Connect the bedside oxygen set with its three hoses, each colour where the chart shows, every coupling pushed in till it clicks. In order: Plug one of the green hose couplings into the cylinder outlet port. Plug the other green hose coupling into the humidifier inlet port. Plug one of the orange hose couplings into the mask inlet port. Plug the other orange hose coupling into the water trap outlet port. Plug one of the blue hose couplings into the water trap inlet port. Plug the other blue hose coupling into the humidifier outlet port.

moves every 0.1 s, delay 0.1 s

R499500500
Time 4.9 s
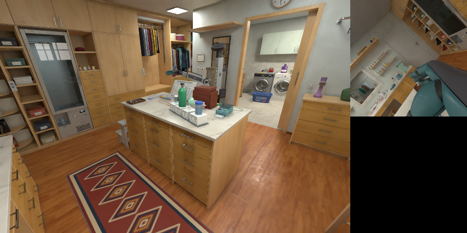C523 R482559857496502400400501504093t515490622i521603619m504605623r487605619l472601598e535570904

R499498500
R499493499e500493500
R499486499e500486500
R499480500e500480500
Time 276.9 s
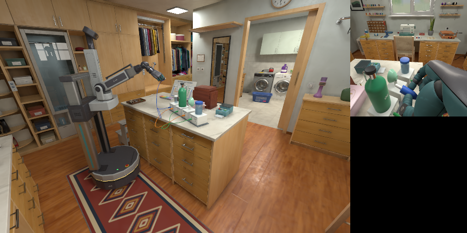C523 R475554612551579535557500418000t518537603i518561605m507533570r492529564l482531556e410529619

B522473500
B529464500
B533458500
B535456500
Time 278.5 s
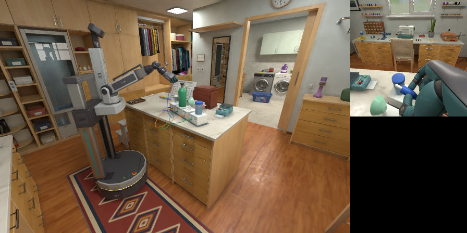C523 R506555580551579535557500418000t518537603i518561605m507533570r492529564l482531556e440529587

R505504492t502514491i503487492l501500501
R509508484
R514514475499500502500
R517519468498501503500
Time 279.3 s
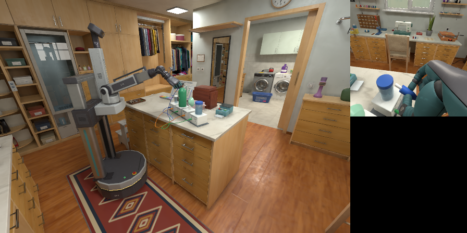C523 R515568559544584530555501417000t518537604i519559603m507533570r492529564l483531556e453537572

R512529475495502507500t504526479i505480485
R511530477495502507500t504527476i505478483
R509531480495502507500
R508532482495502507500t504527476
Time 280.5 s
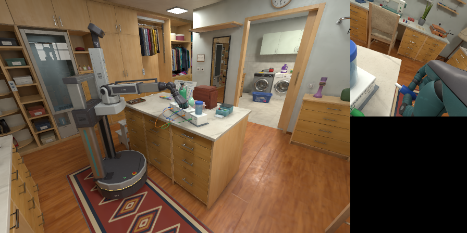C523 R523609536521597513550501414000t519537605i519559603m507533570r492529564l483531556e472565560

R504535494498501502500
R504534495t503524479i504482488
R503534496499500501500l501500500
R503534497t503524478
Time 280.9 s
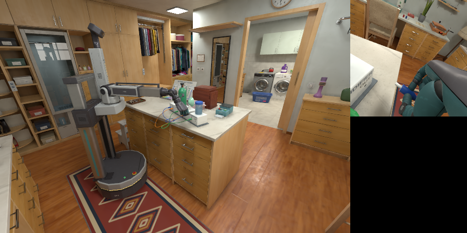C523 R525623534519598511550500413000t519537605i519559603m507533570r492528564l483531556e475577559

R503533499500500500500t503522481i504483490
R503529500t502518485i503487493m500499499r500500498l501500500
R502521500t502515488i502491496
R501513500i502490495
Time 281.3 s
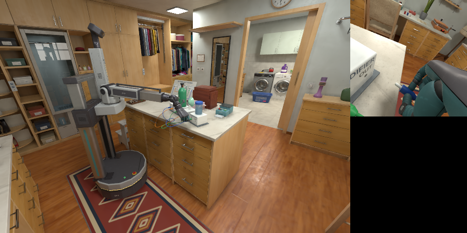C523 R526635534519598511550500413000t519537604i519560604m507532569r492528563l483531556e476587558

Rt501515488
Ri502489494m500501501l500500501
hold
hold
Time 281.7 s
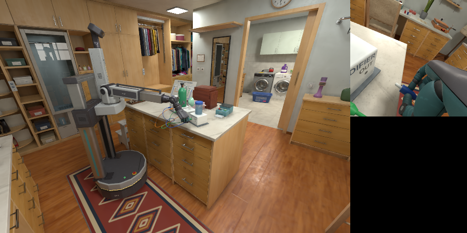C523 R526636534519598511550500413000t518537604i519560605m507532570r492528563l483531556e476588558

hold
R508506505500501500500
R515511511499502501500
R517511511
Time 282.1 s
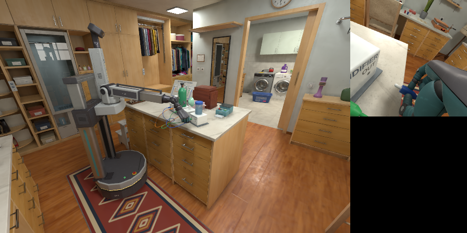C523 R529638536518598510549500413000t518537604i520560605m507533570r492528563l483531556e480590561

R514508509
R508505505
hold
hold
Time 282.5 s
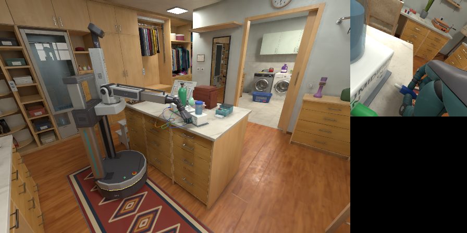C523 R533640538518598510548500412000t518537604i520560605m507533570r492528563l483531556e484591563

hold
R505502503500501500500
R510502506500502500500
R511502507500502500500
R509501506
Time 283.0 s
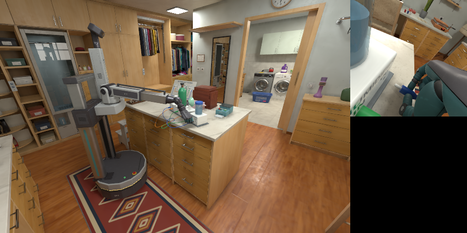C523 R535640539518598510547500412000t518537604i520560605m507533570r492528563l483531556e487592565

R507501504
R507501503
R506502503
R504502503
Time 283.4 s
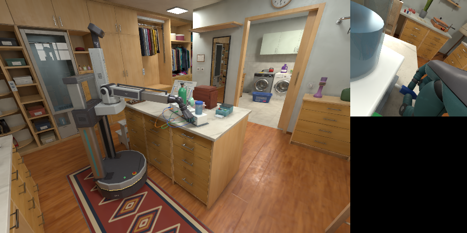C523 R539640541519598510546500411000t518537604i520560605m507533570r492528563l483531556e490592566

R503501502
R504500502
R504500502t502514490i501488493r500501500l501500501
R503500501
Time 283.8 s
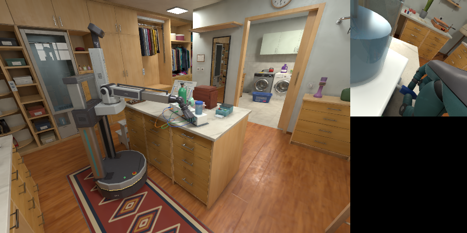C523 R540640542519598509546500411000t518537604i520561605m507533570r492528563l483531556e491591567

R502500501t503514490
Rt504516489i503488493
Rt504518487i503485491
Rt504521484i504482488
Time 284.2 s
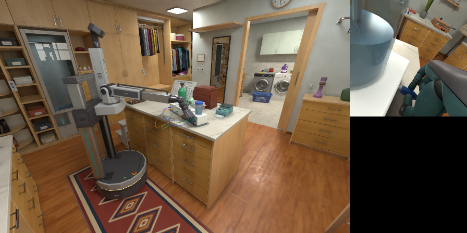C523 R540640542519598510546500411000t518537603i521560605m507533570r492529564l483531556e491591567

Rt503523482i502480485
Rt504525480i504478483
Rt505527476i506477482
R502501501
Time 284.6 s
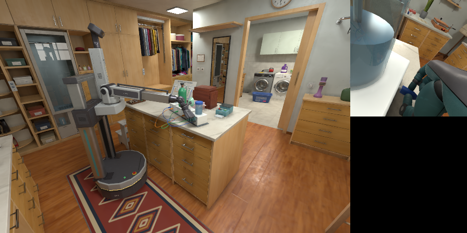C523 R541640542519598510546500411000t518537604i519559604m507533570r492529564l483531556e491591567

R503501503i505479483
R505500504t505527475
R506500504
R506502504
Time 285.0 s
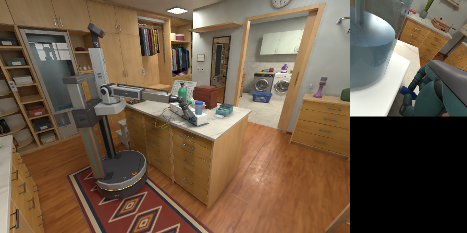C523 R541639543519598510546500411000t518538604i519559604m507533570r492529564l483531556e492591567

R505502504
R506502505
R505502504500500500500
hold
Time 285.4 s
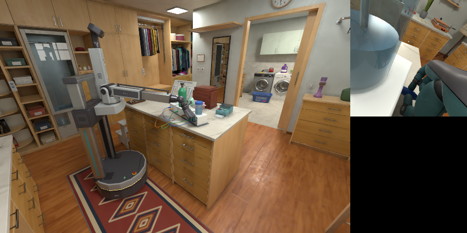C523 R542639543519598510546500411000t517538604i519559604m507533570r492529564l483531556e493591568

hold
R505501504
hold
R506501504
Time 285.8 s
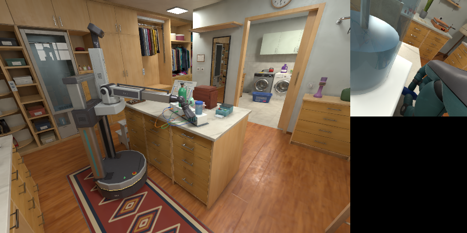C523 R542639543519598510546500411000t517538605i519559604m507533570r492529564l483531556e493591568

R507501505
R508502505t505526478i506477480
R508502506
hold
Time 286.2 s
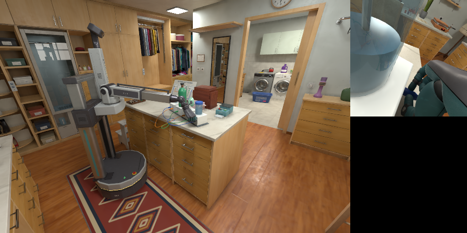C523 R543639543519598510546500411000t514538605i519559604m507533570r492529564l483531556e494591568

hold
R506502505
hold
hold
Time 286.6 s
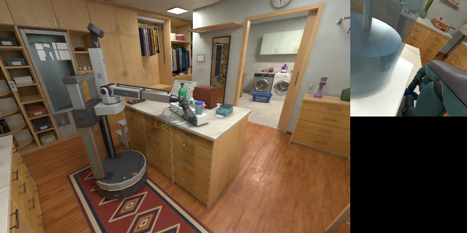C523 R543639543519598510545500411000t514538605i519559604m507533570r492529564l483531556e494591568

R503502505
R501503504
R503503505
R504503506
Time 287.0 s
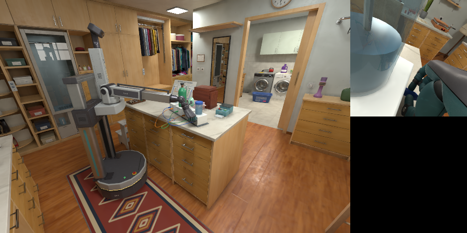C523 R543639544519598510546500411000t515538605i519559604m507533570r492529564l483531556e494591568

R505503506
R506503507
hold
R505502506
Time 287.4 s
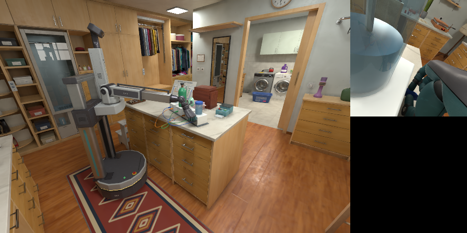C523 R543639544519598510545500411000t515538605i519559604m507533570r492529564l483531556e494591568

R504502505
hold
hold
R502502503
R501502502
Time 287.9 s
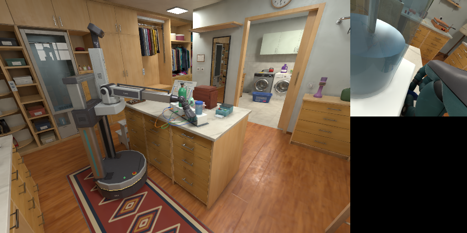C523 R543639544519598510546500411000t515538605i519559604m507533570r492529564l483531556e494591568

R500502500
R498502499
hold
hold
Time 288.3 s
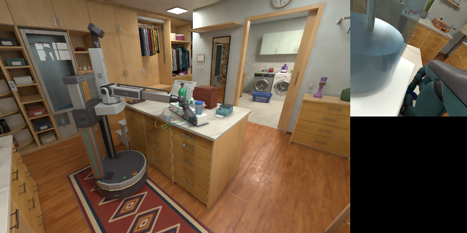C523 R543640544519598510546500411000t516538605i519559604m507533570r492529564l483531556e494591568

hold
Rt503515490i503487492
Rt499500500i500501500r500501500
Rt500499500r500501500
R500502500i500501500r500499500
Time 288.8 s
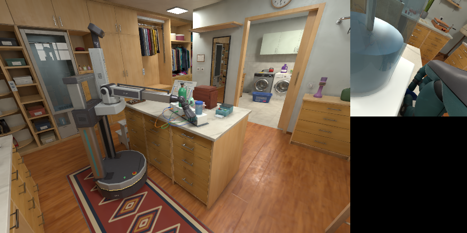C523 R543640544519598510546500411000t516536605i519561604m507533570r492530564l483531556e494591568

Rt500499499r500499500
Ri500501500
Rt500495500i499504501m500500501l500500501
Rt500490500i499509501m500502505r499501506l500500502
Rt501491501i498510501m500501511l500500508
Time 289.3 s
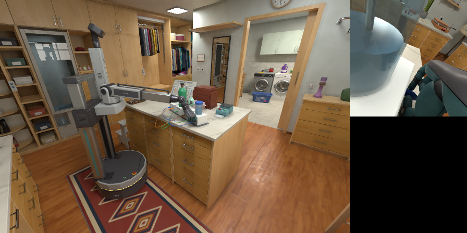C523 R543640544519598510546500411000t516533605i518564604m507533570r493529565l483531557e494591568

Rt501496500i499504501m499502511l500500508
Rt501500499i500499500m499502511r499502508l499501510
Rm500501503
Rm500501503r500501504l500501505
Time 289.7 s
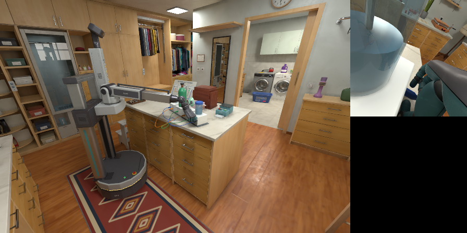C523 R543640544519598510546500411010t517527604i517569605m506535583r491531574l482531566e494591568

Rm500501503r500500502
R500498500r500500501l500501502
R499491499l500501502
R496483498
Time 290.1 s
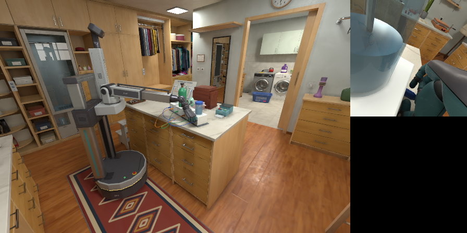C523 R543638544519598510546500411010t517527604i518568605m506536586r491531578l482532570e493589568

R493479496
R491477496
R489475496
R486476495501500499500
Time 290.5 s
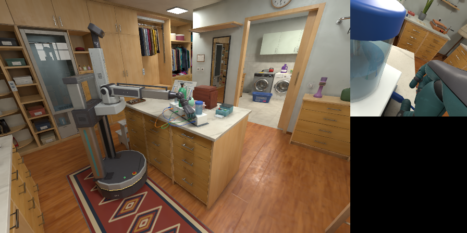C523 R538627542519598510546500411010t517527604i518568605m506536586r491531578l482532570e489580567

R484476495
R482476495
R480476495500501499500
R478477495501501499500
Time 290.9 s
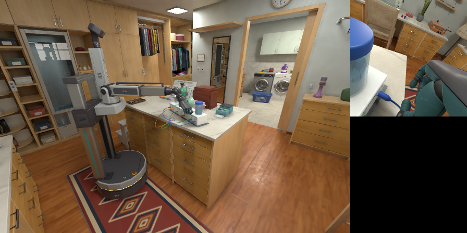C523 R530616540521597510545500411010t517527604i518568605m506536586r491531578l482532570e480571565

R476476496501500499500
R474477495501500499500
R472477493501500499500
R470478493501500499500
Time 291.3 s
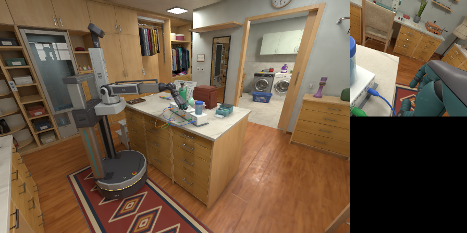C523 R519605538523597512545500411010t517527604i518568605m506536586r491531578l482532570e468562563

R468479492501501498500
R466480490
R465481488501500499500
R466484487501500499500
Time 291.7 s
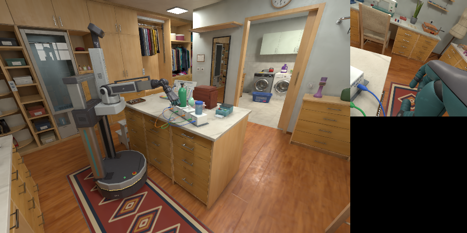C523 R503595535526596513545500410010t517527604i518568605m506536586r491531578l482532570e453554561

R470488487
R478492489
R486496493
R493499496
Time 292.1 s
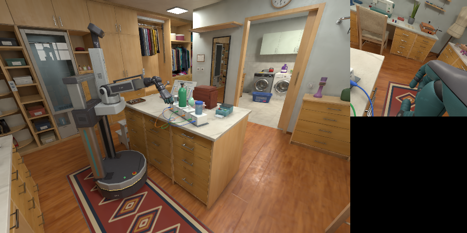C523 R492591531526596513544500410010t517527604i518568605m506536586r491531578l482532570e442551558

hold
hold
hold
hold
